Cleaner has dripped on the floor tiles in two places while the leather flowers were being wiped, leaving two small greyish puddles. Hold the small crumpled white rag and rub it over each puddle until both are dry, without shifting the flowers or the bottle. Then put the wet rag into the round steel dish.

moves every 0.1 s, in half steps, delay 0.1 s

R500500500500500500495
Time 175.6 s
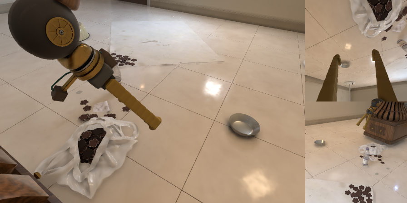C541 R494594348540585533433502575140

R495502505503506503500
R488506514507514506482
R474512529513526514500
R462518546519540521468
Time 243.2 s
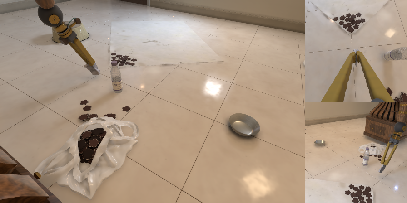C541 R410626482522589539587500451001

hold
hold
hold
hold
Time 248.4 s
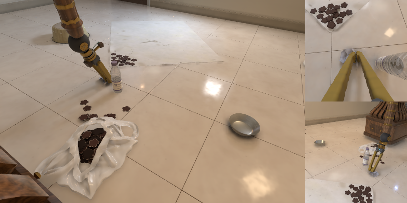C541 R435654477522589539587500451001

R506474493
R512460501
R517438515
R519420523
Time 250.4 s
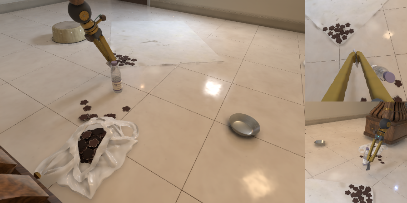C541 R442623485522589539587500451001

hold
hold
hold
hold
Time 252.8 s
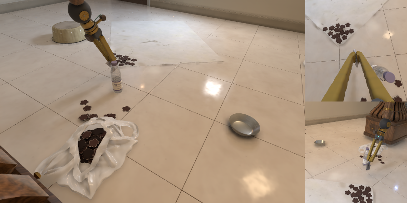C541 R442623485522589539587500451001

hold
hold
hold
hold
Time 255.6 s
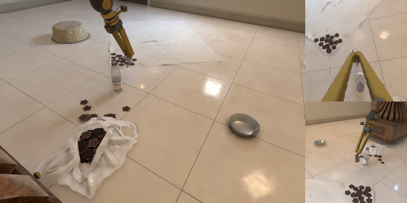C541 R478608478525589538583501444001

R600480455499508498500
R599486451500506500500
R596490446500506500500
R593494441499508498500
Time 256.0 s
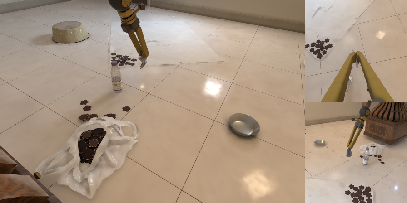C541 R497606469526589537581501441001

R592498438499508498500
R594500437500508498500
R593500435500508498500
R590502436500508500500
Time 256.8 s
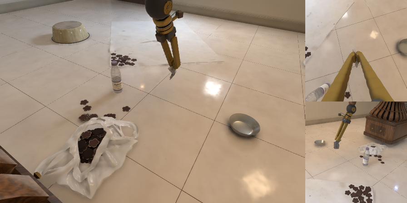C541 R540607440531589534574500433001

R590506436500508498500
R590508436498508500500
R590510436498508500500
R590510436500508498500
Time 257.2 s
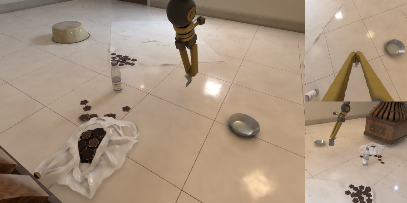C541 R557609428532589532571500429001

R590512436500506498500
R590514436500506498500
R588514436500508498500
R588516436500508498500
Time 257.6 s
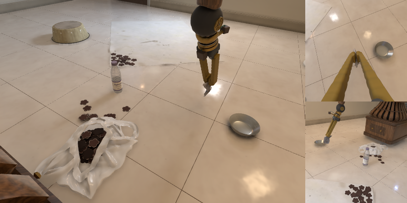C541 R577612414534589531567500426001

R588518436498508500500
R588520436498508500500
R588520438500508498500
R586522437500506498500
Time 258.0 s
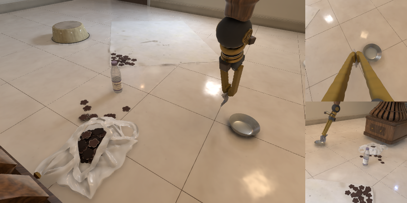C541 R598617398536589529563500422001

R579526439500506498500
R564536450
R550546465500504498500
R532554479
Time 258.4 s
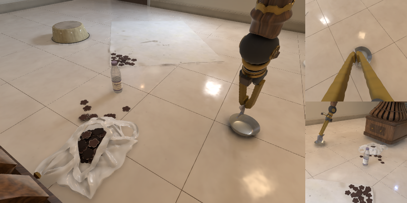C541 R611624389537589528561500421001

R519562488
R515564491
R513564491
R512562493
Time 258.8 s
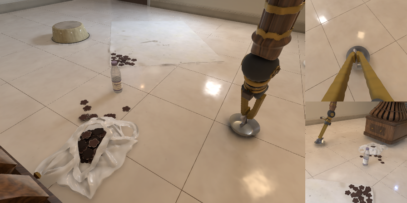C541 R614638387537589528560500420001

R512556493
R509540496
R505526497
R504510499
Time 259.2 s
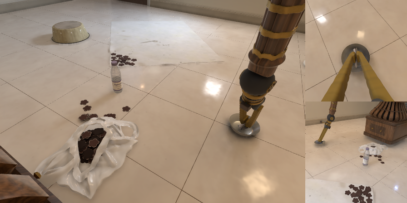C541 R616647386537588528560500420001

R500504498
hold
hold
hold
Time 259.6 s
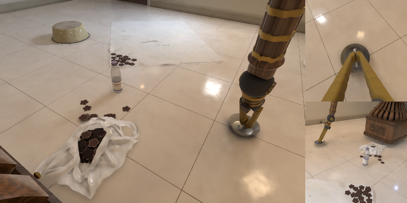C541 R617648386537588528560500420001

hold
hold
hold
hold
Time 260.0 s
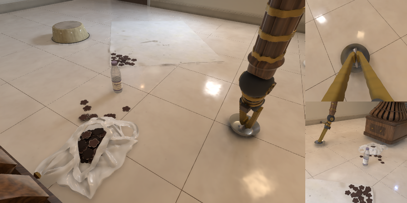C541 R617648386537588528560500420001

hold
hold
hold
hold
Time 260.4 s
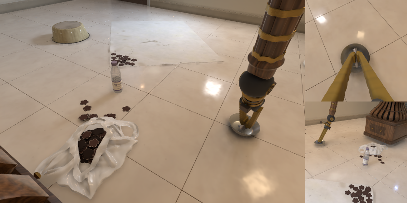C541 R617648386537588528560500420001

hold
hold
hold
hold
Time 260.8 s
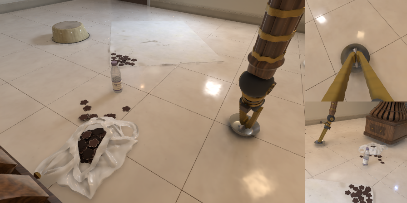C541 R617648386537588528560500420001

hold
hold
hold
R500500500500500500534
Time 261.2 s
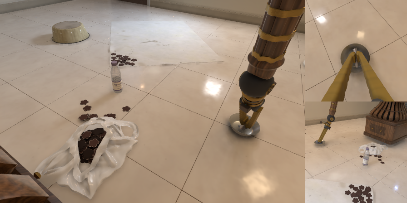C541 R617648386537588528560500420001

hold
hold
R500498500
hold
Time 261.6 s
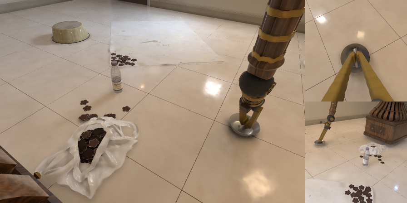C541 R617648386537588528560500420003

hold
hold
hold
hold
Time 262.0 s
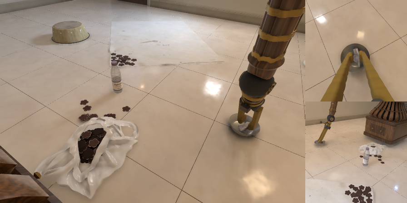C541 R617648386537588528560500420035

hold
R498496500500500500503
R497488497
R491472494500500500514
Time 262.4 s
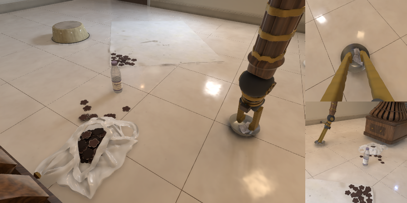C541 R616647385537588528560500420035

R486452490
R481434487500500500527
R472422479
R467414475500500502532
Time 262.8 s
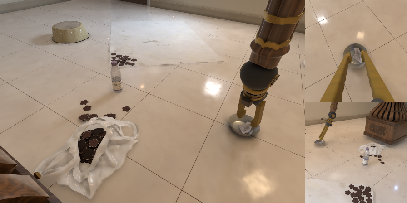C541 R611631381538588529560500420056

R465410475
R468418478498500501520
R478440482
R486466490500500502500
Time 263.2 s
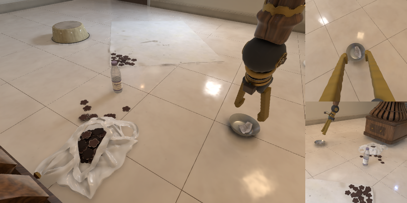C541 R605616377538588528560500420080

R495486497
hold
hold
hold
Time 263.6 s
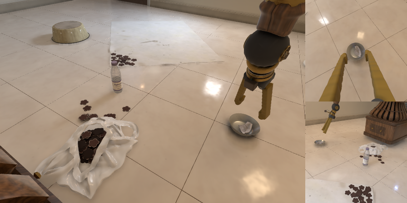C541 R605615377537588528560500420080

hold
hold
hold
hold
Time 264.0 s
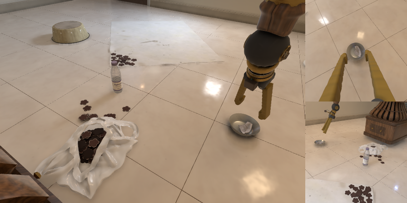C541 R605615377537588528560500420080

hold
hold
hold
hold
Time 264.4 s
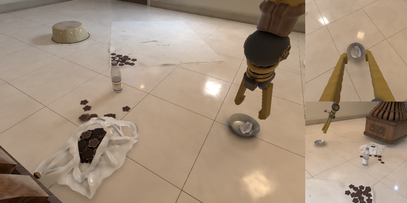C541 R605615377537588528560500420080

hold
hold
hold
hold
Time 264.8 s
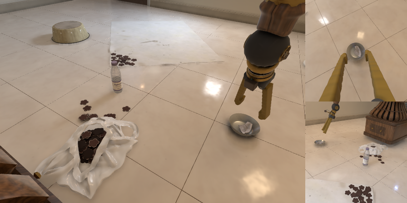C541 R605615377537588528560500420080

done
